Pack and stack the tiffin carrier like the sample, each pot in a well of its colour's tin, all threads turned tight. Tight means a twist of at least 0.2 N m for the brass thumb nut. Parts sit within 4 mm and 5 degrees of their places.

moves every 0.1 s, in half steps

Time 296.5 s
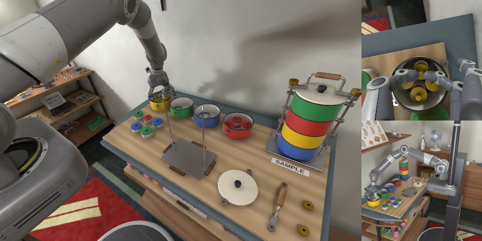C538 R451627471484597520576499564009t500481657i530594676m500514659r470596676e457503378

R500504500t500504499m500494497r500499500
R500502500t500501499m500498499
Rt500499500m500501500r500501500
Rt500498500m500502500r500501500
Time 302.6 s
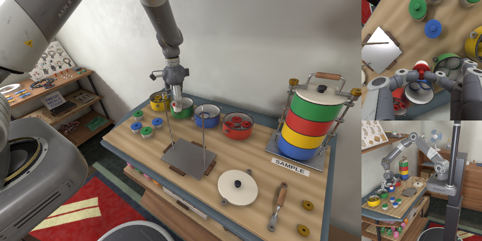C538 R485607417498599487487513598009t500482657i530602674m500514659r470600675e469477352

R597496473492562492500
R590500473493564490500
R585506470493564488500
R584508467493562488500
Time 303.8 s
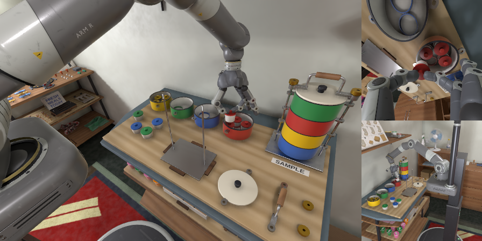C538 R541610395497597475598507516009t500482657i530600674m500514659r470600675e480494353

R558506477496546486500
R540506482496532491500
R521504491499516496500
hold
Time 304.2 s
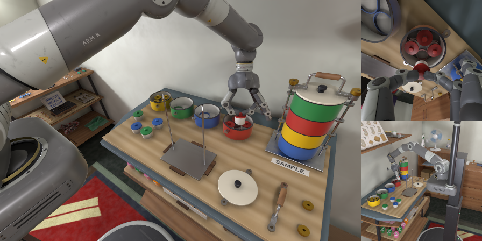C538 R549611391497597474600502495009t500482657i530600674m500514659r470600675e483500353

hold
hold
hold
R500524500
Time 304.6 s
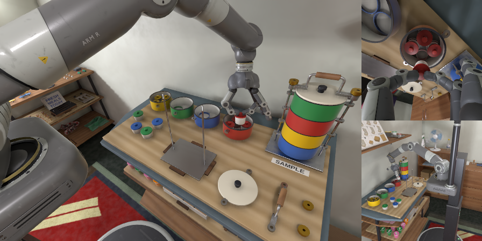C538 R548610391497597474600502495009t500482657i530600674m500514659r470600675e483500353

R500546500
R498558499
R500556500
R500546500501500498500
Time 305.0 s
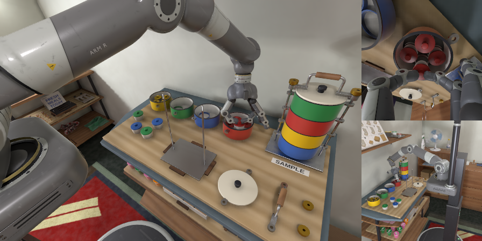C538 R548623391497596474600502496009t500482657i530600674m500514659r470600675e485507355

R500532500
R498524499
R500518500
R502510501
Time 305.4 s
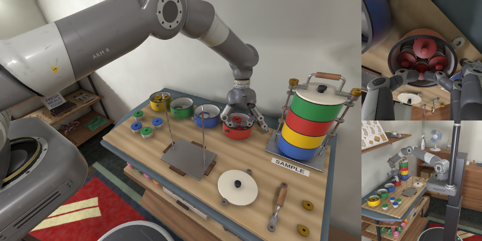C538 R549627392498597474600501495009t500482657i530600674m500514659r470600675e485510356

R500506500t500504498i500499500m500494497
Rt500501499m500498499
R498502499t500499500i500501500m500501500
Rt500497500i500501500m500502500
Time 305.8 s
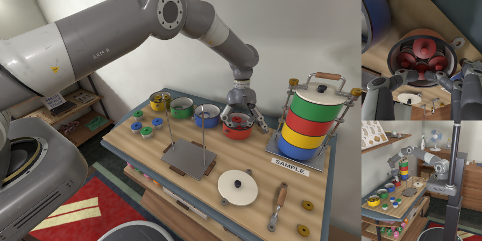C538 R548627392498597474600501495011t500481657i530600674m500515660r470600675e485510356

Rt500497500m500502500
hold
Rt500497500m500502500
Rt500497501
Rm500503500
Rt500496501
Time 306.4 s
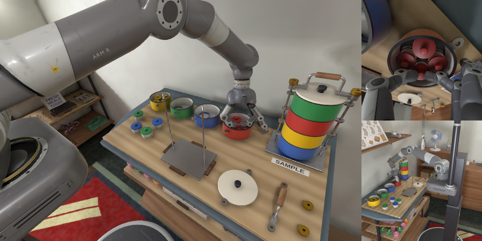C538 R548627392498597474600501495012t500480656i530600675m500516659r470600675e485510356

hold
Rm500503501
Rt500496502m500504502
Rt500496502
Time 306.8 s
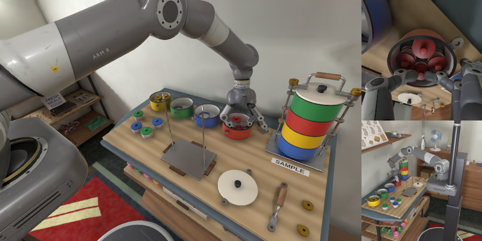C538 R548627392498597474600501496013t500480656i530600675m500516658r470600675e485510356

R500500500t500495502m500505502
R500482500
R496464499t500494502m500507502
R479456502502506499500t500497500i500504497m500504500r500505497
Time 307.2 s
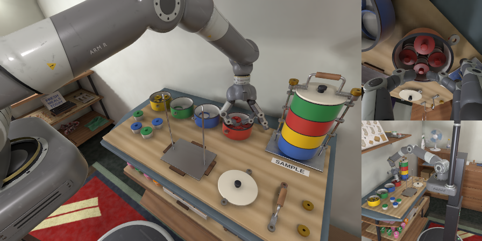C538 R547622392498597475600501495023t500475658i530600675m500521660r470600675e484507355

R457460507505512497500t500501500i500513492m500501500r500513492e481428484
R430464514509516496500i500518488r500514491
R408468518510520494500i500515490r500514490
R394480524509518496500i500511491r500512491
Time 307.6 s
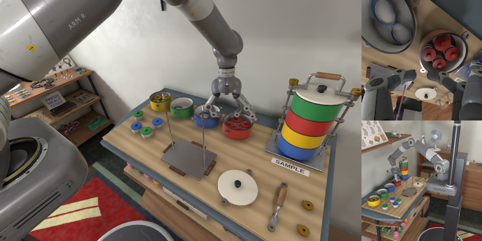C538 R533614394499598481599498483022t500476658i530616664m500521660r470613666e478489353

R391494528509516498500t500501500i500508493r500510491
R393504528509512498500r500507494
R393504528509508498500
R390502530508506500500
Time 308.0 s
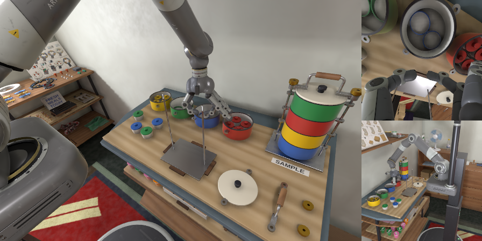C538 R509614401499599488596497474021t500477658i530619662m500521660r470621661e467477354

R392502530508502500500r500505496e460466503
R394506531506500500500i500505496
R394508531506502502500
R392510530506502502500i500505496r500501499
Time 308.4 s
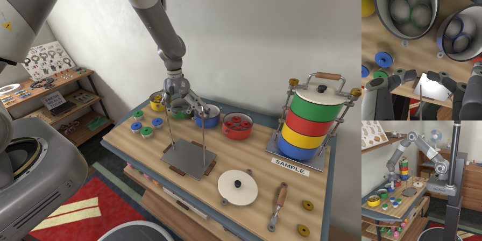C538 R482615410500600494596499472021t500477658i530623658m500521660r470625657e457471357

R393514528508502500500
R396518525508502500500
R402520523506504500500
R424518520504504499500i500502498
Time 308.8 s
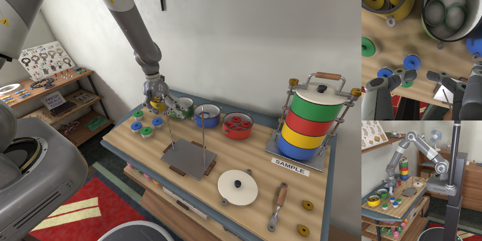C538 R459618416500600499595499469021t500477658i530623659m500521660r470625657e445469363

R447514512504502501500
R474508505
hold
hold
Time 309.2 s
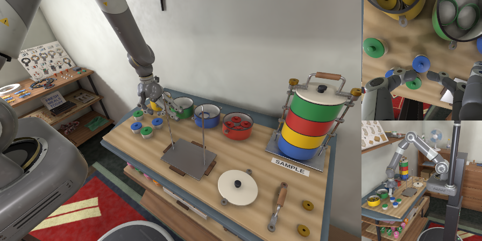C538 R454619417500600500595500469021t500477658i530623659m500521660r470625657e442469365

R500526500e511512505
R500548500
R502554501
R502544501t500504500i500502498m500496500
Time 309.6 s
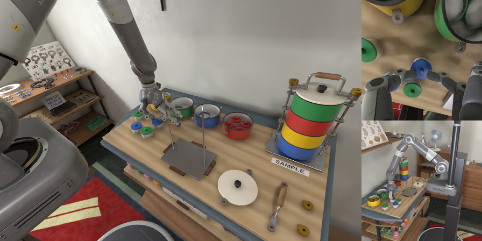C538 R455629417500600500595500469021t500477658i530623659m500521660r470625657e444474369

R500526500t500505500m500495500
R500512500m500495500
Rt500504500m500495500
R501508498t500498500m500495500
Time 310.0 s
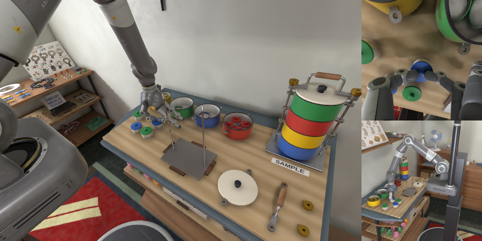C538 R454630417500600500595500469012t500481658i530622659m500516660r470625657e444476370

Rt500498500m500500501
Rt500500499i500502498m500498499r500498502
R499506498t500503499i500498502m500496498r500494505
R501498498t500505498i500494505m500494497r500493506
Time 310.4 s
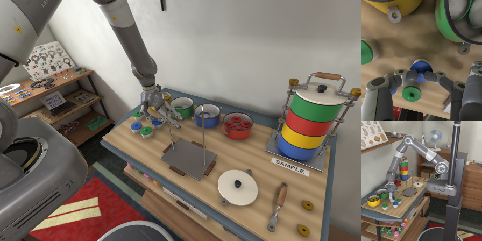C538 R455630417500600500595500469011t500480657i530620661m500514659r470621660e444476370

R507488498i500491507r500493506
R528470497502496501500t500505498i500491506m500493497r500492506
R551454497504490501500i500494504r500492506
R573440499505484504500i500498501r500492506
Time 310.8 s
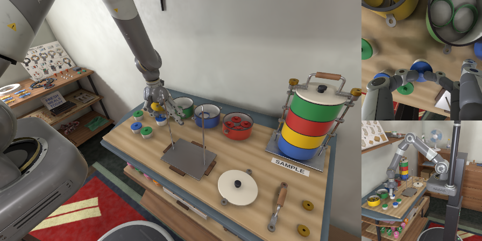C538 R462622417499600502597501474009t500481657i530606672m500514659r470612667e448472365

R590434506507476504500t500505498i500501499m500493497r500492505
R600440515510466503500m500492497
R605452525512456503500r500497502
R608472528512454503500r500496502e580526452
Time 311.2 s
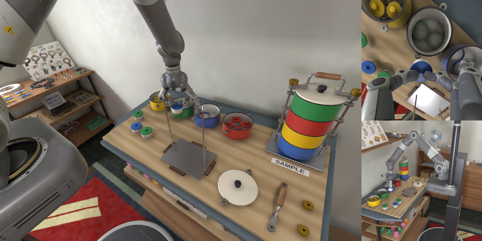C538 R485610421496599509600504503009t500482657i530603674m500514660r470606671e461470352

R615488528512456501500e580540460
R616500524513458499500e576550465
R609508520515462500500r500497501
R587510514513472499500m500492496r500496502
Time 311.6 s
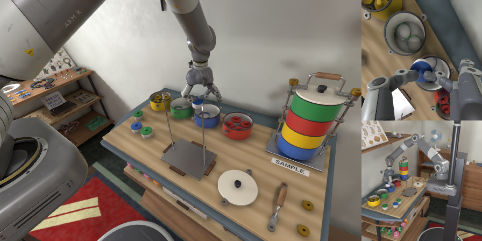C538 R507609425492598515595503531009t500481657i530602674m500514660r470601673e479482344

R562508509509480498500
R528504506r500496502
R506502500502498499500
hold
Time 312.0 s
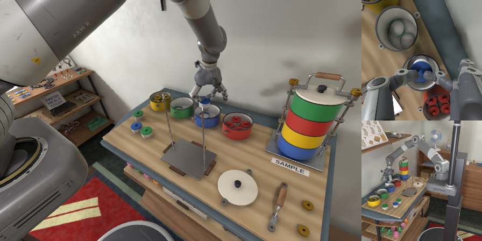C538 R515610426491598518592501540009t500481657i530602674m500514660r470597676e483487342

hold
Rr500498500
hold
R499502502
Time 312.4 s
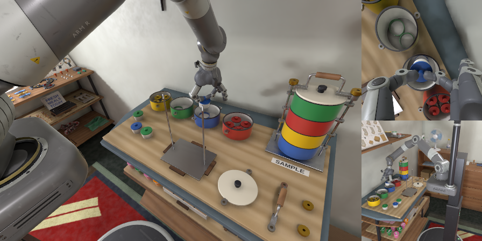C538 R515610426491598519592501540009t500481657i530602674m500514660r470594676e483487342

R499502502
hold
hold
hold
R498524501
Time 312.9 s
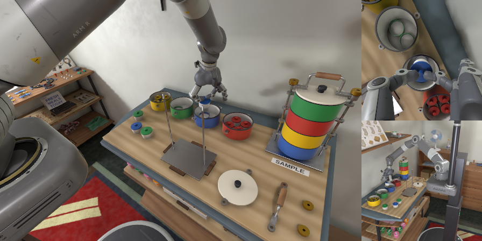C538 R515611426491598519592501540009t500481657i530602674m500514660r470595676e483487342

R499546502500502500500
R499556502
R500554500
R500544500
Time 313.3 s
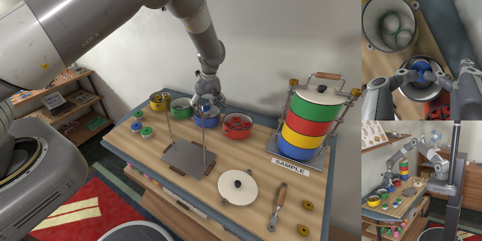C538 R515622426491598519592501539009t500481657i530602674m500514660r470595676e485493345

R500532500
R500524500
R500518500
R500510500
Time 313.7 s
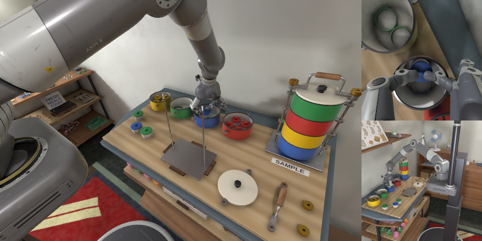C538 R515627427491598519592501539009t500481657i530602674m500514660r470595676e486497346

Rt500504499i500504497m500494497
Rt500501500i500502499m500498499
Rt500499500i500501500m500501500
Rt500498500m500502500
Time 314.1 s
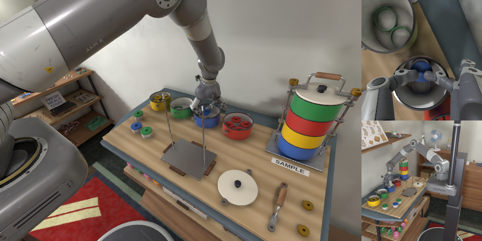C538 R515627427491598519592501539011t500481658i530602674m500515660r470595676e486497346

Rt500497500m500503500
Ri500499500
Ri500504498m500502500r500505498
Rt500498500i500503498m500503500
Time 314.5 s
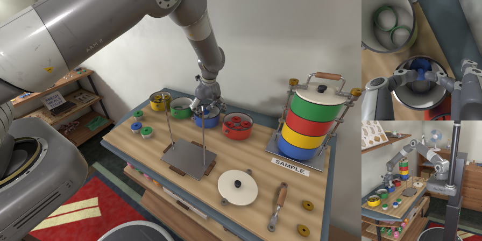C538 R515627426491598519592501539014t500479657i530604673m500517660r470597675e486497346

Ri500501500r500505498
R500502500t500497500i500501500
R500498500m500503501
R498480499i500502499m500503501
R494460498500498500500t500496500m500505501
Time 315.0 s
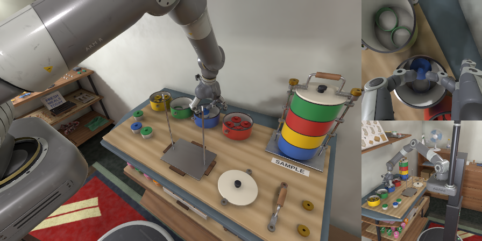C538 R515625426491598519592501539019t500477657i530604673m500519660r470600674e486495346

R470454488499490498500t500499500i500509494m500502500r500509495
R440460477495482495500t500500501i500509494r500516490
R415468470493480494500t500501501i500508494r500516490
R402476464491482493500i500506495r500514490e452430495
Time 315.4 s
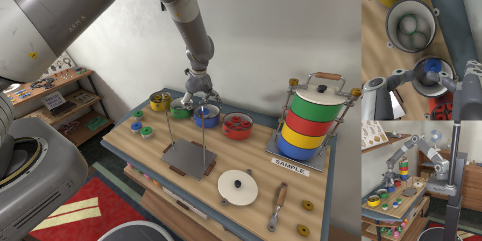C538 R503615422493598516587499549022t500476658i530612667m500521660r470613666e479482344

R397488461490490493500t500501500i500505496r500510492e448436502
R392498462489496495500i500513489r500507494e440444513
R392504462490498497500
R394508462490498497500r500502498
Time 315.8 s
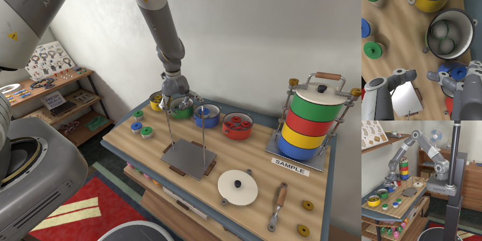C538 R479614414497600509585498553021t500477658i530619662m500521660r470623658e467470347

R395512460490498497500i500505496
R394516462490498497500i500505496r500501499
R395518467492498498500
R403520469494498498500i500501498
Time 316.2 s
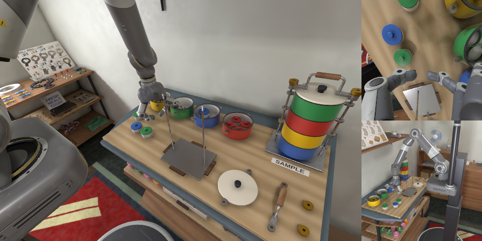C538 R458616407499600503584499554021t500477658i530624658m500521660r470624657e452464353

R424518475494498498500i500501499
R449514484496498499500i500502498
R475508493i500505496
R492504498i500504496
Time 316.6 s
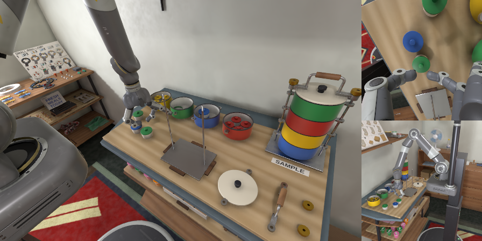C538 R443619402500600500583500555021t500477658i530623659m500521660r470624657e444463358

Ri500502498
hold
R500506500
R501526498
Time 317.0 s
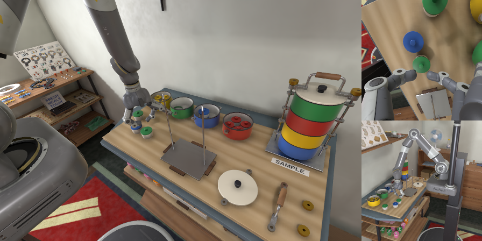C538 R443620402500600500583500555021t500477658i530625657m500521660r470624657e444463358

R500546500
R499552502
R500544500t500504500m500496500
R501526498t500505500m500495500
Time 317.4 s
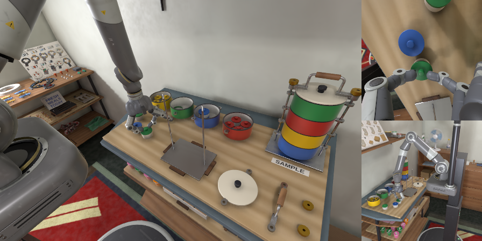C538 R443629402499600500583501555020t500477658i530625657m500521660r470624657e445470365

R502512499m500495500
R500506500t500504500m500495500
R500506500t500498500m500496500
Rt500498500m500500501
Rt500500499i500498502m500498499r500498502
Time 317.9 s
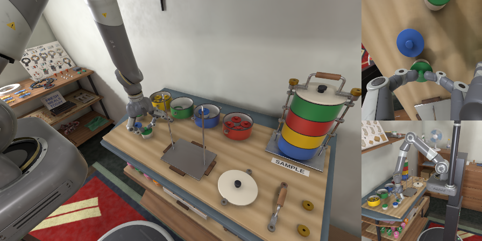C538 R443630402500600500583500555011t500480657i530625657m500515659r470624657e445471365

Rt500503499i500493506m500496498r500495505
R500498500t500505498m500494497r500493506
R503488503500498500500i500493506r500492506
R514470518502494501500t500505498i500492506m500493497r500492506
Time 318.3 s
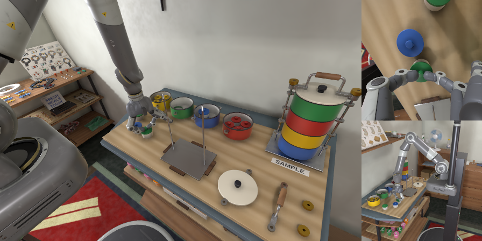C538 R443629402500600500583500556010t500481657i530618662m500514659r470617663e445470365

R525454536501488502500i500492506r500492506e541482457
R539442552502480507500i500492506r500492505e557488452
R554438567504476507500i500492505m500493497r500492505e557494453
R562446575504472507500i500493504r500492505e560510463
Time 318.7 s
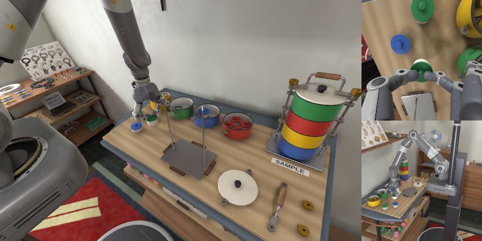C538 R450619411497600502576501565009t500481657i530611668m500514659r470609669e455468356

R569458579506470510500t500505498i500497502m500492497r500492505
R574472583507472510500i500495502r500492505
R576484584509474511500
R574494585509478511500
